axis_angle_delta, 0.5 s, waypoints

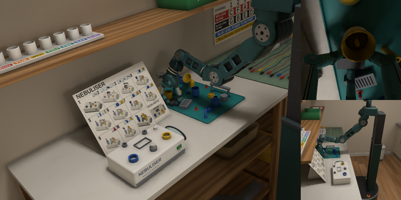R 616 93 26, 0 0 -100, -38 -93 0, 36, tips 0 -25 152, 21 12 151, -26 15 153. Base. Camera -641 886 827, 78 -41 -47, -52 -84 -13

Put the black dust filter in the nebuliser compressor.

position: 0.1 0.0 5.2; rotation: 0.05 -1.00 -0.01 0.1; gripper: 2.1; thumb: 0.0 0.3 -0.2; index: -0.5 -0.4 -0.2; middle: 0.9 -0.5 -0.3
base: 0.0 0.0 0.0
